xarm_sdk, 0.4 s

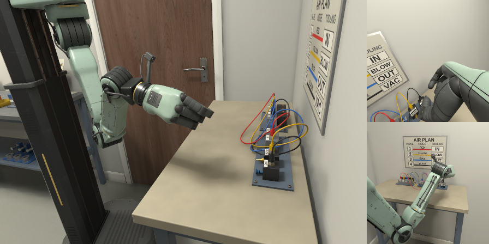R 579 -365 190, 82 27 -50, 36 -93 9, 14, tips 22 33 129, 23 80 130, 8 52 89, -14 48 80. Camera 574 -934 411, -10 91 -39, 99 7 -9
arm.set_servo_cartesian([579.4, -365.2, 190.2, 169.8, -59.7, 29.9])
arm.set_gripper_position(106)
arm.move_thumb(22.2, 32.6, 128.6)
arm.move_index(23.0, 79.6, 130.5)
arm.move_middle(8.3, 52.3, 89.0)
arm.move_ring(-13.7, 48.2, 80.1)

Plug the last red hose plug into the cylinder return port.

finish()
